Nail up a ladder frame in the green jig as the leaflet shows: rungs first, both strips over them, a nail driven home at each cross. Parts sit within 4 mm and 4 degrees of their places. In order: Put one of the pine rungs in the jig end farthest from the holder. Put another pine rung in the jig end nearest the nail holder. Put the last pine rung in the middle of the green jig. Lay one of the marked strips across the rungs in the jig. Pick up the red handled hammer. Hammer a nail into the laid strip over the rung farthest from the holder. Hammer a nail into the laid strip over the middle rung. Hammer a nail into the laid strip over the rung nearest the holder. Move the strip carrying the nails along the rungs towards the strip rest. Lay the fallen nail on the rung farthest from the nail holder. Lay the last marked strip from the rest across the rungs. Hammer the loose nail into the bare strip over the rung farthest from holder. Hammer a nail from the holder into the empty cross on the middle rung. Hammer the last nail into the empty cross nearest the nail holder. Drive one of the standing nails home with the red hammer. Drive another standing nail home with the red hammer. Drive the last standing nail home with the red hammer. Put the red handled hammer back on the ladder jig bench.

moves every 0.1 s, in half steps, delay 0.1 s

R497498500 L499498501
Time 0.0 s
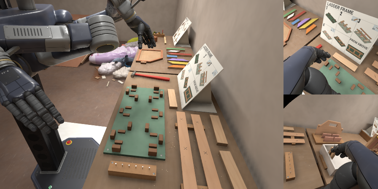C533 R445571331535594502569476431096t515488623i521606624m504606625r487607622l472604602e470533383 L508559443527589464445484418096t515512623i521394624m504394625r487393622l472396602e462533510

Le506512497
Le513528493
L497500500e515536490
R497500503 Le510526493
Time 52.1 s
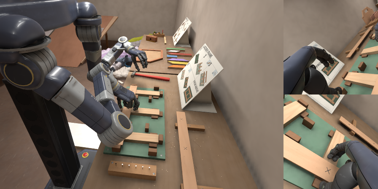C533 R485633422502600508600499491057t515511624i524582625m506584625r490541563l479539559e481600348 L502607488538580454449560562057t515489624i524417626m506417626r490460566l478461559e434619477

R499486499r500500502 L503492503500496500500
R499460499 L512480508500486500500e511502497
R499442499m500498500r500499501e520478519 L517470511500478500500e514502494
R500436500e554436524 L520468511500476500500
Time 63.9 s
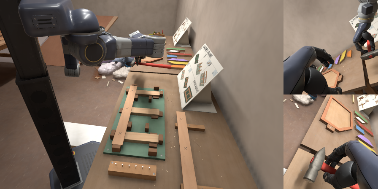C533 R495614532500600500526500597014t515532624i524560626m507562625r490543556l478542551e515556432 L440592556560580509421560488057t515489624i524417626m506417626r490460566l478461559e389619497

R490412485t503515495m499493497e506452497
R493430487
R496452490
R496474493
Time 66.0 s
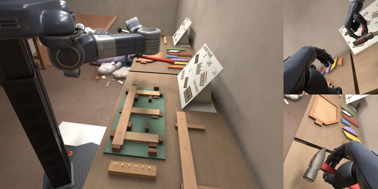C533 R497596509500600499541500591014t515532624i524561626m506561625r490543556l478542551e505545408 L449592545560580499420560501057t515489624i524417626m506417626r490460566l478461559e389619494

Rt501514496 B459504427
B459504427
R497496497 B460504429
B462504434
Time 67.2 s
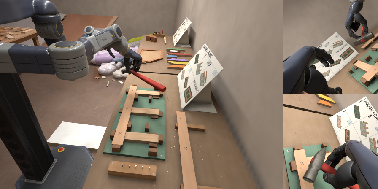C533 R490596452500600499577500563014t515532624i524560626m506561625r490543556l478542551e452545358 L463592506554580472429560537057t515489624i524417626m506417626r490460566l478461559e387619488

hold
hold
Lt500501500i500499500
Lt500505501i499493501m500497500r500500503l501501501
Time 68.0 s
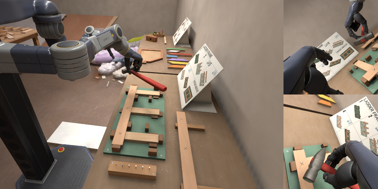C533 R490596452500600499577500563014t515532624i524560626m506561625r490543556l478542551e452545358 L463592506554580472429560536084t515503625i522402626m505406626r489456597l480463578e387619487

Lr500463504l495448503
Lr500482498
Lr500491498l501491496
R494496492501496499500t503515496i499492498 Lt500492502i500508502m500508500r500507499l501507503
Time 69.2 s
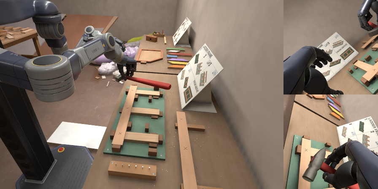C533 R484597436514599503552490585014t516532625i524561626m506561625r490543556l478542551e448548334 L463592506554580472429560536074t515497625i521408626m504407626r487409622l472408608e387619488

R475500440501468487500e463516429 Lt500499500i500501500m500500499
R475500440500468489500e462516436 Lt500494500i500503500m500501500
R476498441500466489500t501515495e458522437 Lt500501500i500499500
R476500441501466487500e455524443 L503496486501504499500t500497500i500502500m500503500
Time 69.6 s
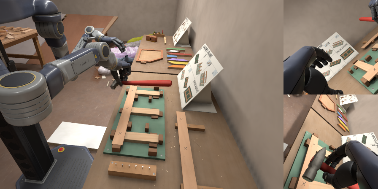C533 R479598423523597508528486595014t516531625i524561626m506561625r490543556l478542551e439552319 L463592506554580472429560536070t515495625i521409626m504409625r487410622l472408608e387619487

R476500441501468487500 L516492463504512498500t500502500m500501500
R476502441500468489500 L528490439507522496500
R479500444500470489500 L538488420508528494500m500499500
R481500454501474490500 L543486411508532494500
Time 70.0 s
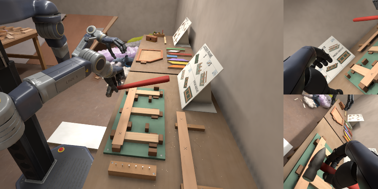C533 R474598410529594515502484599014t516531625i524561626m506561625r490543556l478542551e428558307 L466591498552580470434560545068t515495625i521411626m504411625r487410622l472408608e388619488

R485498466501480493500e471518481 L543484408510532493500
R491498480500488497500 L543484408510532493500
R496498493499496499500 L543484408510532493500
L546486408510532493500
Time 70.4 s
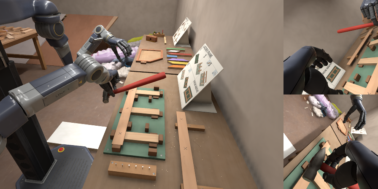C533 R471599403532593520486483598014t516531625i524560626m506561625r490543556l478542551e421563302 L476588477547580463450559564069t515495625i521411626m504411625r487410622l472408608e394617493

L546486408508532494500e555472536
L545484407508532494500e563466535
L545484407508532491500
Rt500515495m500495498 L546484408508534491500
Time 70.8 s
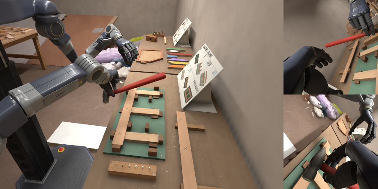C533 R471599403532593520486484598014t516531625i524560626m506561625r490543556l478542551e421563302 L486585457541581458470555578069t515495625i521411626m504411625r487410622l472408608e407611500

L546484408510534493500
L545484407510532493500
L545484407508532494500
L545484410507530493500
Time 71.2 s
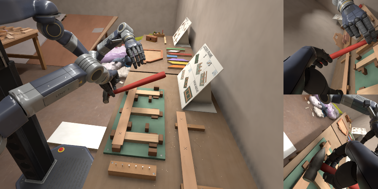C533 R471599403532593520486484598014t515532624i524560626m506561625r490543556l478542551e421563302 L496582436533583455495550587069t515495625i521411626m504411625r487410622l472408608e426601501

L543484414507528493500e580440468
L535486428507524493500
L524490449506518494500
L512494470503512497500
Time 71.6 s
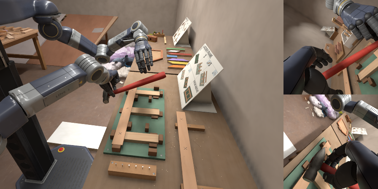C533 R471599403532593520486484598014t515532624i524560626m506561625r490543556l478542551e421563302 L505579417527584453516544588069t515495625i521411626m504411625r487410622l472408608e443588494

L503496489
L499496499
hold
hold
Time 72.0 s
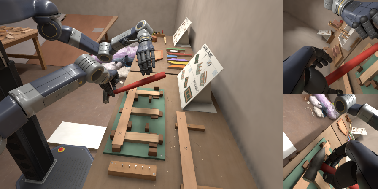C533 R471599403532593520486484598014t515532624i524560626m506561625r490543556l478542551e421563302 L507578412525585453521542588069t515495625i521411626m504411625r487410622l472408608e447585491

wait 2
L497500503
L497500506
L497498503
hold
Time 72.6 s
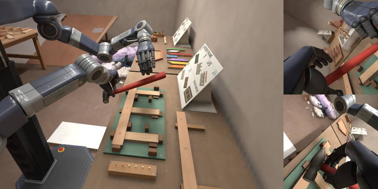C533 R471599403532593520486484598014t515532624i524560626m506561625r490543556l478542551e421563302 L507578413525585453521543588069t515495625i521411626m504411625r487410622l472408608e446585491

hold
L503518489
L509538476500500497500
R499498501 L515552467
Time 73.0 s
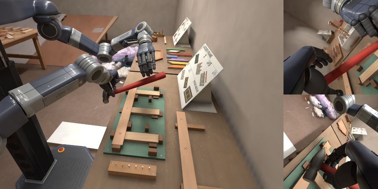C533 R471599403532593520486484598014t515532624i524560626m506561625r490543556l478542551e421563302 L508581411525585453521543588069t515495625i521411626m504411625r487410622l472408608e446586490

L516560463
L515556464500502497500
L512548470e502506480
L509536479
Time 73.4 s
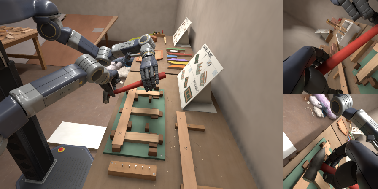C533 R471599403532593520486484598014t515532624i524560626m506561625r490543556l478542551e421563302 L512593403526584453523542588069t515495625i521411626m504411625r487410622l472408608e446589485

L504524487
L501510496
L499502499
hold
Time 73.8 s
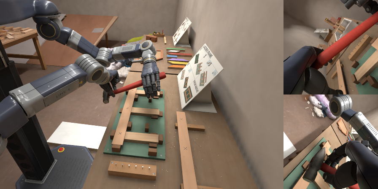C533 R471599403532593520486484598014t515532624i524560626m506561625r490543556l478542551e421563302 L513598401526584453523542588069t515495625i521411626m504411625r487410622l472408608e446590483

hold
Li500499500
Lt516492501i501490498m500496501r500499500
Lt543470494i502477494m500483501r499490499l499498499
Lt554445478i504459482m500460494r498475496l495488494
Lt536429461i504464480m500452484r496456483l491476485
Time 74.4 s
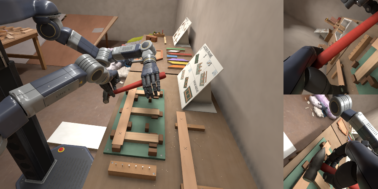C533 R471599403532593520486484598014t515532624i524560626m506561625r490543556l478542551e421563302 L513598400526584453523542588068t536485625i522399623m504404626r487407622l472408608e446590482

Lt496429454i504473480m500463482r496462482l490472479
Lt481454469i502487488m500482487r498479487l493482485
Rt501514496i499493498 Lt481473482i501495495m500492493r499491492l497491491
Rt501504499m500498500 Lt491490494i500515511m500505504r500497497
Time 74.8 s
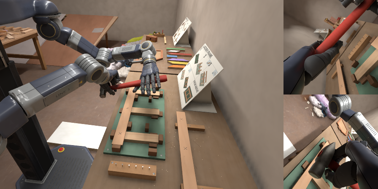C533 R471598403532592520486483598000t516543621i523554624m506557623r490543556l478542551e421563302 L513599400527584453524542588041t573412584i526359599m504354609r483361604l462382592e446590483

Rt501504499 Lt487496502i497567519m500546520r501525515l500505504
Ri499497499m500498500 Lt480507511i495595488m501595501r505580513l506543518
Rt501505499 Lt470517515i496576454m501594453r507600472l514577497
Ri500496499 Lt469517511i498533452m501554442r505567443l514571461
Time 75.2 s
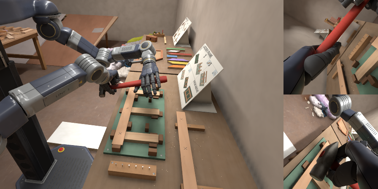C533 R471599403532593520486484598000t516543621i523553624m506555623r490543556l478542551e421563302 L513598400528583452524542588000t565416591i523426614m505407626r485396620l463394600e446591483

Rt501507498m500499500 Lt481511505r502521448l519532453
Ri499494498 Lt492506502l504504471
Rt500508497m500498500 Lt498503500i499500497m500500497r500499491l499499488
R497496500t500509497 Li499499496m500498495r500498495l500497491
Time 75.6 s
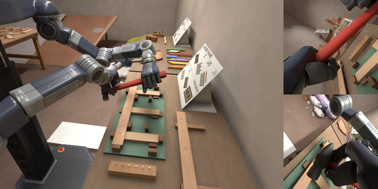C533 R471599403532593520486484598000t516542623i524554625m506553623r490543556l478542551e421563302 L513598400526584452522543588000t535433602i521459567m506461569r490464563l478465562e446590483

Lt501501499i500499496m500498495r500497494
L500502503501500496500t500501500i500499496m500498495l500496492
Rt501510496 Lt499500500i500499496m500499495l500495492
R496496502t501508497i499494498 Li500498496r500496494l500495492
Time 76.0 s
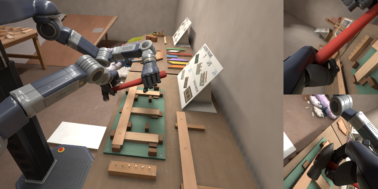C533 R472599403532593520486484598000t516542623i523554625m506552623r490543556l478542551e421564302 L513598400526584453522543588000t536435602i520459565m506461566r490465561l478466560e446590483

Rt500503499i500498500 Li500498496m500498496l499494491
Rt500499500i500501500m500501500 Lr499495494
Rt500498500i500502500m500502500 Li501498495l499494491
Rt500498499i499502499m500504500 Li501497495m500497496l499493490
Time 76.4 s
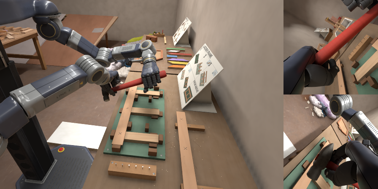C533 R472599403532593520486484598000t515540623i524556626m506552623r490543556l478542551e421564302 L513598401526584453522542588000t535435602i520459565m506461564r490464560l478465559e446590483

Rt500498499i500503499m500504499 Lr500494494
Rt500490500i500510499m500511500r500498503l500498503 L497498500m500496497
Rt500479501i501521500m500520501r500499503l500499503 Ll500493490
Rt500474500i500520500m500525500r500498506l500499503 Lr499494494
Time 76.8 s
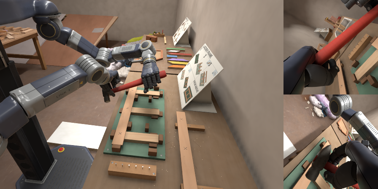C533 R471599403532593520486484598013t515534623i524561624m506561624r490543557l478542551e421563302 L514598401527584453522542588000t535435602i521459564m506461564r491464560l478465558e446590483

R499500499t500485501i500511501m500514501r500499504l501498504 Lm500496496r499493494
Rt500496500m500503501 Li500496495r499494494
Rt500502500m500497501r500500502l501499503 Lm500495496
Rr500500502
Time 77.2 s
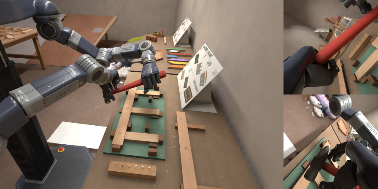C533 R472599403532593520486484598054t515512624i524580625m506582625r490541562l479539556e421563302 L514599400528584453523541588000t535435602i521459564m506461564r490464560l478465558e446591483

Rr500500502l500500502 Lr499493494l500493490
Rt500501500r500500502
Li501496495
Rr500499501l500500501 Ll500493489
hold
Li501495495m500495496r500493493
hold
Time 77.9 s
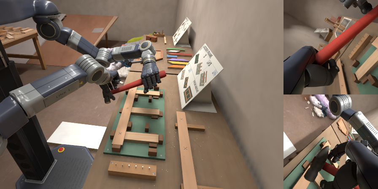C533 R472599403532593520486484598050t515514624i524580626m506579625r490540566l478539560e421563302 L514598400528583453523542588000t535435602i521458564m506460564r490464560l479466557e446591483

Lm499494496
Li500495494l499493490
hold
R496498502 Lm500494496
R490480496
R483454492
R476438485 Lr499493494l500493491
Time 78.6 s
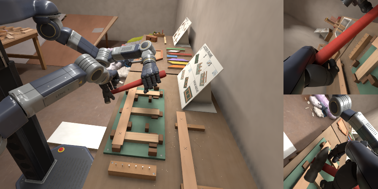C533 R471598402532593520486484598050t515514624i524580626m506579625r490540566l478539560e421563302 L514598400528584453523542588000t535435602i520458564m505460565r491464560l479466557e446591483

R473432479503502500500e483470483 Lm500494495
R479450458510508504500e454496467 Li501495494
R487480432519514507500e424536464
R495502418524518509500e406562468
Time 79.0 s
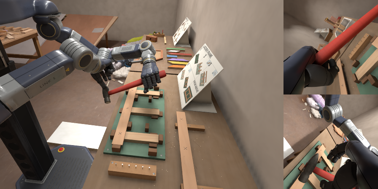C533 R466585397532592522489480597050t515514624i524580626m506579625r490540566l478539560e415558297 L514598401528583453523542588000t535435602i520458564m505460564r490464560l479466557e446591483

R498512418526520511500e405568481
R498518418524520509500e408566492 L493498516502494510500
R500516419524520509500e415560502 L487498537505488515500i501495493l499493491
R498516421524520509500e421556510 L483496556509482520500
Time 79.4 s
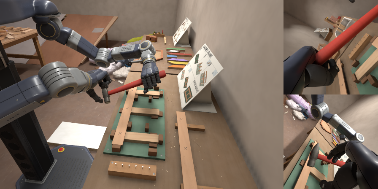C533 R466587379530589535505461592050t515514624i524580626m506579625r490540566l478539560e393573292 L513599401528584454521541588000t535435602i521458564m505460564r490464560l479466557e445591483

R498516421524520509500e431546514 L480496567512478525500m500493495
R500516419523520511500 L478496573512476528500
R500518419523520511500 L478496573511476527500
R500516425523518508500e458530521 L478496573511476527500r499493493
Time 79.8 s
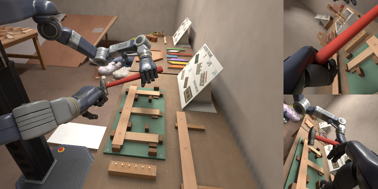C533 R465590361531583547522446581050t515514624i524580626m506579625r490540566l478539560e376584296 L509599416522591465501536593000t535435602i521458564m505460564r490464560l479466557e441592492

R500514431520518508500e468520516 L478496573512476528500i500495494
R499512443516514507500e479514510 L479498574512474528500
R498508462511510505500 L479498574512474528500
R498502482 L478496573511476527500l499493492
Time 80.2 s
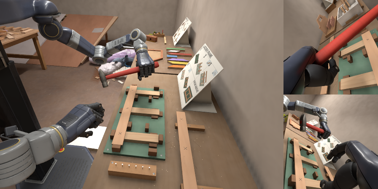C533 R465593346533576556535435567050t515514624i524580626m506579625r490540566l478539560e368590300 L505599432512597477477525594000t535435602i521458564m505460564r490464560l479466557e436592500

R497500494 L478496573511476527500e488482533
R497500500500500500500 L479498574511476527500
L480498573511476527500m501493495
R499498501 L480498573509474528500
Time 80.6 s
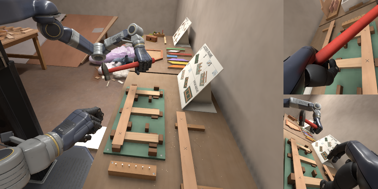C533 R465594343533575557538434565050t515514624i524580626m506579625r490540566l478539560e367591300 L500599449498599487456511589000t535435602i520458564m505460564r490464560l478466557e432590507

L480498573511474527500m500493495
L479498574509476525500i501495493
L478498573509476525500l498493491e491476527
L480498573509476525500
